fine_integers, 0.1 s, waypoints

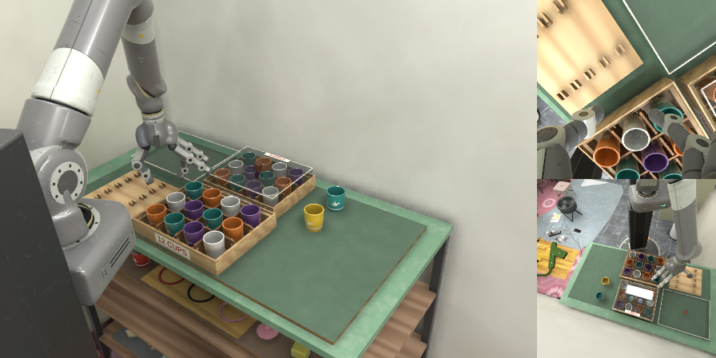R 586 53 116, 2 0 -100, 43 -90 1, 64, tips 0 -45 176, 30 125 156, 0 43 178, -30 124 157. Base. Camera -530 -535 835, 83 21 -52, 22 -98 -5
58572,5253,11589,30606,6845,292,6397,0,-4463,17591,3034,12521,15644,0,4264,17836,-3035,12430,15740,0,0,0

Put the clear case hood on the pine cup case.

67982,6772,11598,30502,7235,468,6584,0,-4508,17595,3034,12564,15601,0,4269,17838,-3034,12540,15705,-10,-1,1
